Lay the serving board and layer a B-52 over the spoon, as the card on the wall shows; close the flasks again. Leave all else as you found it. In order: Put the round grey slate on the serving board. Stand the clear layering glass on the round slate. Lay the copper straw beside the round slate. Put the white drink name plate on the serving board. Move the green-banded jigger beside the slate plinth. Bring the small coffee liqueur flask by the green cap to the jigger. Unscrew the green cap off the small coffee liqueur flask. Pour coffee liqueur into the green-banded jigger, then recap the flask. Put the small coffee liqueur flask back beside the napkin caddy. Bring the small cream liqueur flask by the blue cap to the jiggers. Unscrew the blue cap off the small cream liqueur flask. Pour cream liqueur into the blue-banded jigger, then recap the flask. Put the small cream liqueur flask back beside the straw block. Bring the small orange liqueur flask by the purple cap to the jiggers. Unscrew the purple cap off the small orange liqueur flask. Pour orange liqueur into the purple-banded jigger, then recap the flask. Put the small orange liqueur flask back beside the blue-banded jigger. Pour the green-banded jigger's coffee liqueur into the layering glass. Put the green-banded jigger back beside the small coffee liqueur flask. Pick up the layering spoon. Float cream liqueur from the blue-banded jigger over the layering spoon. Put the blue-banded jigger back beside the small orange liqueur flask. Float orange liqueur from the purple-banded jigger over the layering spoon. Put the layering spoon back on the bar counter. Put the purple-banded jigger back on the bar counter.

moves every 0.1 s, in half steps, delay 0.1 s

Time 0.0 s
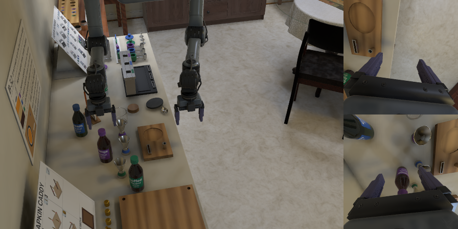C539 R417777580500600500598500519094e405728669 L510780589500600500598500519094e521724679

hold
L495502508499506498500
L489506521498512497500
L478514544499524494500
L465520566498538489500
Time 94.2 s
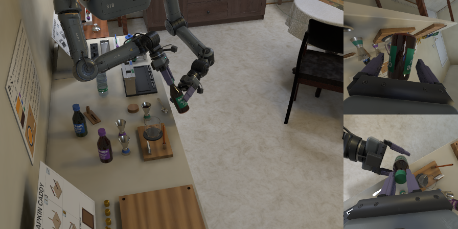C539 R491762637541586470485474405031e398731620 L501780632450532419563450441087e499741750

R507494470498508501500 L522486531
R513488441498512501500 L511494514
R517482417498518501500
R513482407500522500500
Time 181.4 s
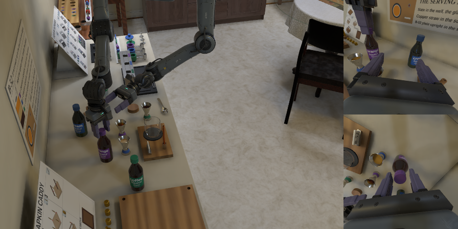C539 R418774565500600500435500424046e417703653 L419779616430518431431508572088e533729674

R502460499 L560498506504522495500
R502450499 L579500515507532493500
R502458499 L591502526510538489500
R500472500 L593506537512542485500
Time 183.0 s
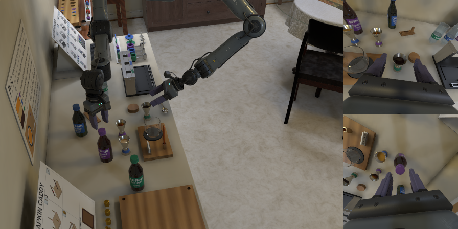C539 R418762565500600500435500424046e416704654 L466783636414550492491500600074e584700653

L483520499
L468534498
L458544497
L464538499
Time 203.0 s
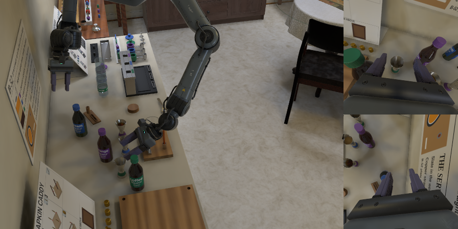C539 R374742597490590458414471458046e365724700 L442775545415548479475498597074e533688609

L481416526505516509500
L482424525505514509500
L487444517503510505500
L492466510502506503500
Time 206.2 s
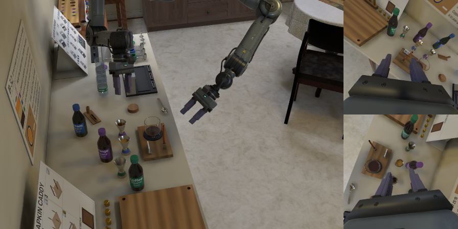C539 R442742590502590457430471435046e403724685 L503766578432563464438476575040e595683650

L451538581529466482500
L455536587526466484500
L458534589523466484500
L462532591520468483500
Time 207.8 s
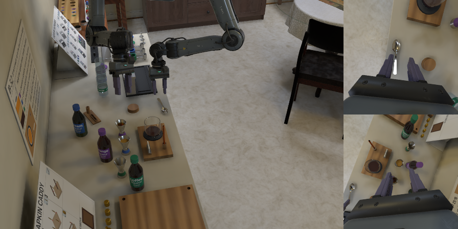C539 R442742590502590457430471435046e403724685 L475792661504595469403496476040e557719657

L496512543501488494500
L498504520
hold
L500500500
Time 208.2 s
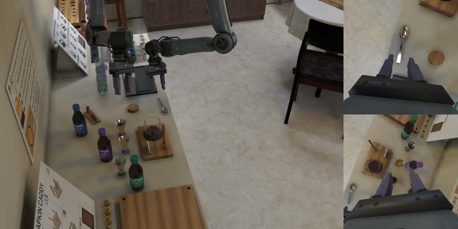C539 R442742590502590457430471435046e403724685 L474794669510595470405500469040e553721659

hold
hold
hold
hold
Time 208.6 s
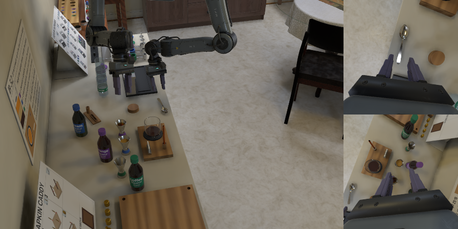C539 R442742590502590457430471435046e403724685 L474794669509595470405500469040e553721659

L499500498
hold
hold
hold
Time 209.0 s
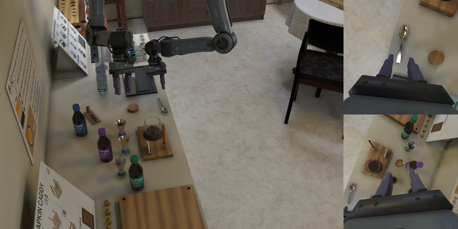C539 R442742590502590457430471435046e403724685 L474794669509595470405500469040e553721659

L500516500
L501534497
L502556496
L502572496
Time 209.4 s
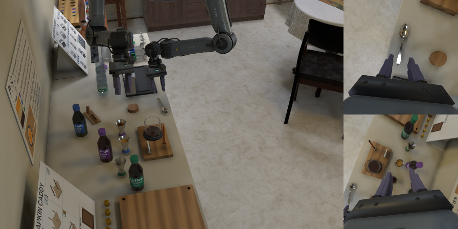C539 R442742590502590457430471435046e403724685 L474799669510595470405500469040e552722659

L502562496
L501540497500502500500
L502520499
L502506499
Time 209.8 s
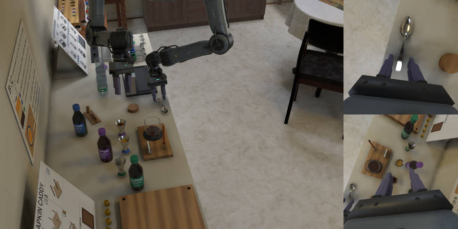C539 R442742590502590457430471435046e403724685 L475811668510595470405500469040e549723660

hold
L499500498500500500460
hold
hold
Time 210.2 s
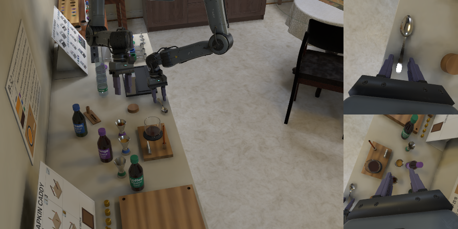C539 R442742590502590457430471435046e403724685 L475811668510595470405500470040e549723660

hold
hold
hold
hold
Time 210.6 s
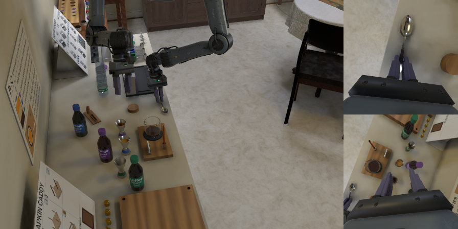C539 R442742590502590457430471435046e403724685 L475811668510595470405500470011e549723660

hold
L500484500
L502470499500502500500
L503470489500514500500
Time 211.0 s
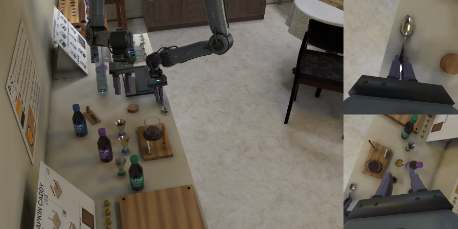C539 R442742590502590457430471435046e403724685 L475809668509595470405500470011e550722659

L501476478502526499500
L499482472502532499500
L500486474501536502500
L501488471501536502500
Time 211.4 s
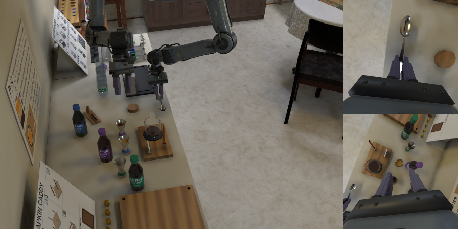C539 R442742590502590457430471435046e403724685 L475804663503595470401500490011e555719654

L500488469500534500500
L498486471500536500500
L500486469502536499500
L501484467502536499500
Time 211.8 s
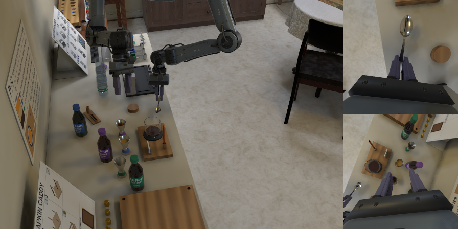C539 R442742590502590457430471435046e403724685 L475801657495595470402500518011e559714649

L500484469500534500500
L501484467500534500500
L501482467502536499500
L501480467502536499500
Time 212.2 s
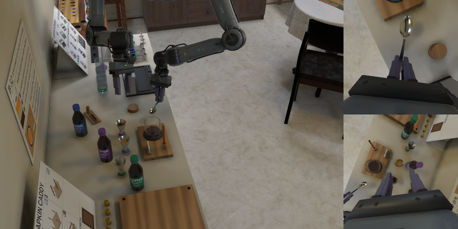C539 R442742590502590457430471435046e403724685 L475797649487596473410500544011e563710645

L500480465500536500500
L500480462500536500500
L500478462502534499500
L502478461502534499500
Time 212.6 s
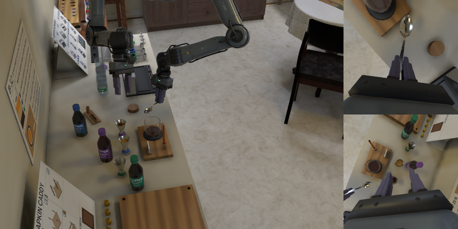C539 R442742590502590457430471435046e403724685 L475793641481596478426500567011e565704639

L504480460500536500500
L504478457500536500500
L504478457502536499500
L505478455502534499500
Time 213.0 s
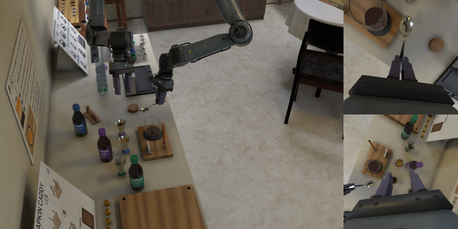C539 R442742590502590457430471435046e403724685 L476788632476596485447500585011e567697633

L507478454500534500500
L508478453500536500500
L511480449500536500500
L513482445500536500500
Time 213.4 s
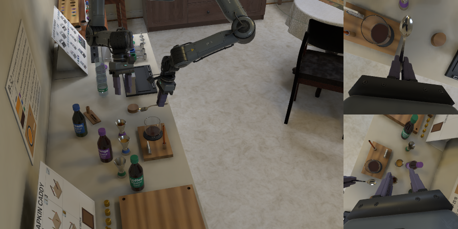C539 R442742590502590457430471435046e403724685 L478783622473596492472500596011e568690628

L515482444500536500500
L520484441500534500500
L525488438501534497500
L529494433501534497500
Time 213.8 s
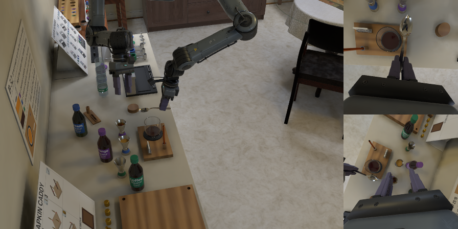C539 R442742590502590457430471435046e403724685 L482779609472596500499500600011e568683623

L530498437500532500500
L526502451500524500500
L520504467500514500500
L509502485500506500500
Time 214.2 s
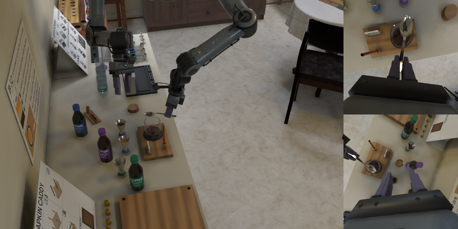C539 R442742590502590457430471435046e403724685 L488779597474596506520500598011e567680621

hold
L500500500
hold
R500502500500498500528 L500502500
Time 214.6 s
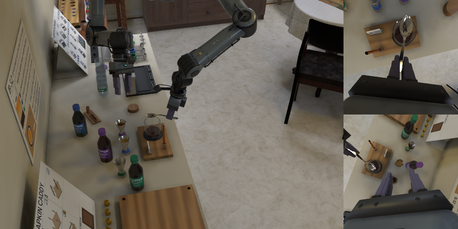C539 R442742590502590457430471435046e403724685 L489779596474596506521500598011e567680621

R502508499496490505500 L500512500499502498500
R503518498493478511500 L501524502
R505532497487460524500 L499530503
R509544495481446535500 L500532500498502501500
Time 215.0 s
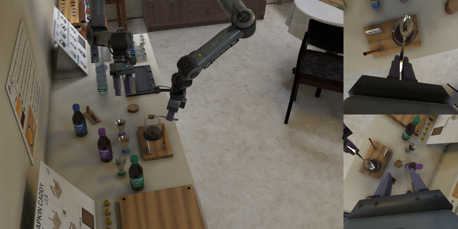C539 R442744589502588453441463428064e403726689 L489783596475597506522500597011e565682621

R507550493480438540500 L500528500
R505550492480436543500 L500522500500500500500
R504550491478436549500 L500512500
R501548490479438550500e425484489
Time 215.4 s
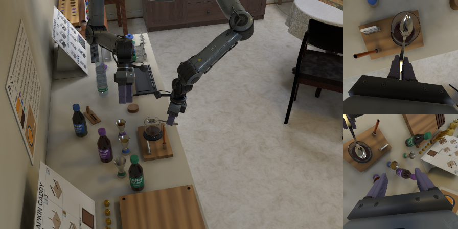C539 R444756588500580441494441420074e396726695 L489789596474596506523500597011e563684621

R498548489480440552500e423474474
R497548488480442555500
R495548489481444556500
R493548488483446560500
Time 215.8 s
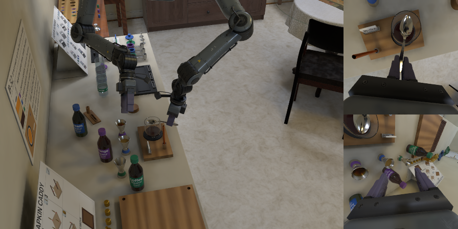C539 R444766585498569428554440441074e381720687 L489789596474596506523500597011e564684621

R490548487482448563500
R487548487482450563500
R485548488484454562500
R487544487484460559500e508480460
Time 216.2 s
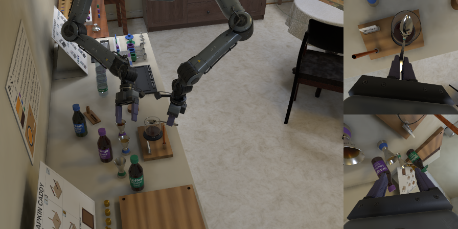C539 R441777582498558418593471477074e378714677 L489789596474596506523500597011e563684621

R491532489488470545500
R493520493492482529500
R497512499497492514500
hold
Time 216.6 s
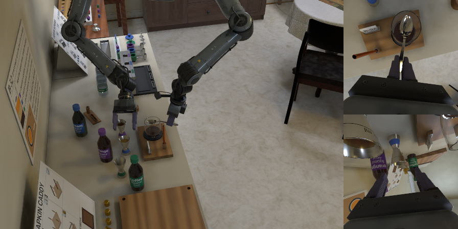C539 R439784581498550413600500498074e380712673 L489789596474596506523500597011e563684621

hold
R500508493
R498520482
R499534468
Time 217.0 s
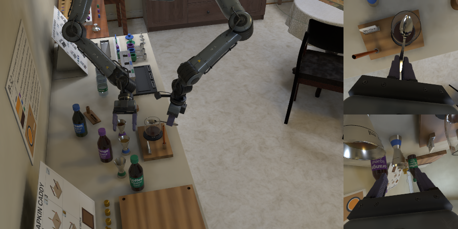C539 R439785579498550413600500498074e382713672 L489789596474596506523500597011e563684621

R499544461
R499538468
R499524479
R498512489
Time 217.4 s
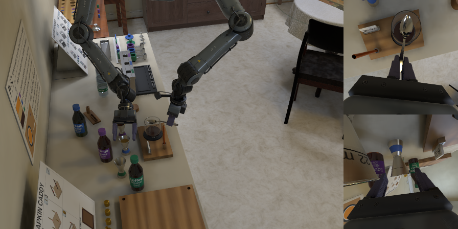C539 R439793572498550413600500498074e391714671 L489789596474597506523500597011e563684621

hold
hold
R500500500500500500460
R500500500500500500460
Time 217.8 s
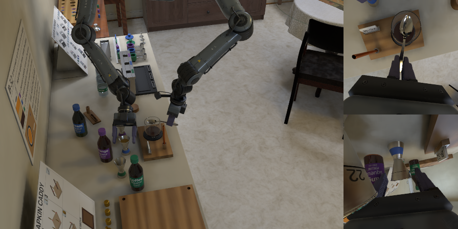C539 R439794571498550413600500498074e391714671 L489789596474596506523500597011e563684621

R502498499500500500460
hold
R500500500500500500466
hold
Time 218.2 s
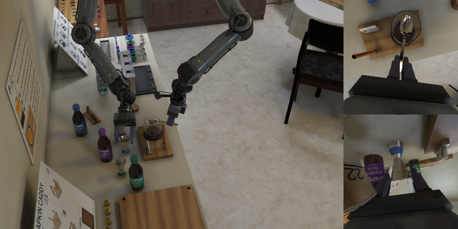C539 R439794571498550413600500498048e391714670 L489789596474596506523500597011e563684621

hold
hold
hold
hold
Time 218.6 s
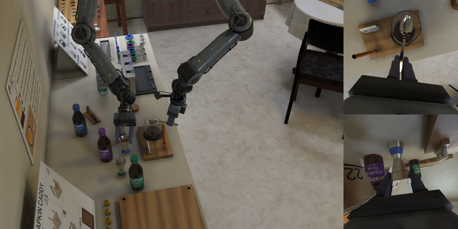C539 R439794571498550413600500498047e391714671 L489789596474596506523500597011e563684621

hold
R500484500
R502470503500498500500e470486493
R511464510501488502500
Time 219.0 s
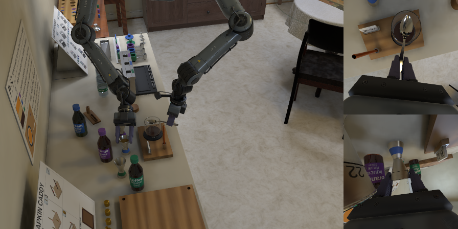C539 R439792571499550413600500498047e388713670 L489789596474596506523500597011e564684621

R520470518505476504500
R524478523505472504500
R525482522505470504500
R525486522505470504500
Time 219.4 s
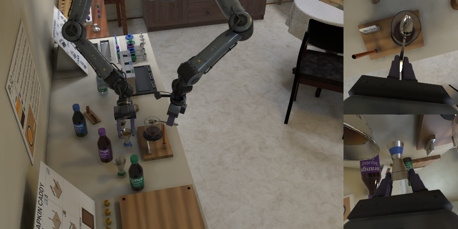C539 R443786575512553416599502515047e378709669 L489789596474596506523500597011e564684621

R521488520505470504500
R520490518503470505500
R521490515503470505500e477474486
R519492512503470505500e480472482
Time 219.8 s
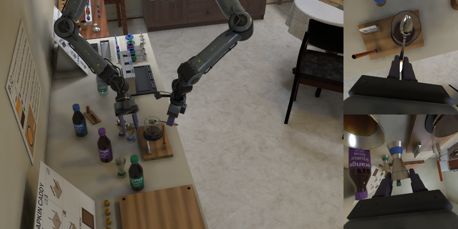C539 R448783580529556422592505538047e371704668 L489789596474596506523500597011e564684621

R519492512503470505500
R517494513504470507500
R516494511504470507500
R515494509501470506500
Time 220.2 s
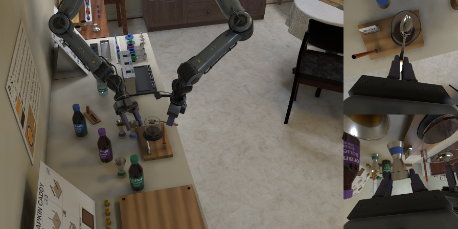C539 R452782583543559432581508558047e368698664 L489789596474596506523500597011e564684621

R515494512501472506500
R512494512501472506500
R512496512501470506500
R510498513501470506500e500474477
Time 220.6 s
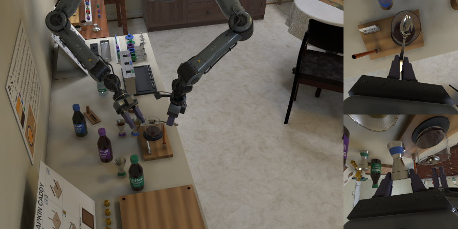C539 R455781585554562443566511575047e367694661 L489789596474596506523500597011e564684621

R512496512500470507500e503474475
R510496513500470507500e504476479
R508498514499470506500e505478481
R508500516499470506500
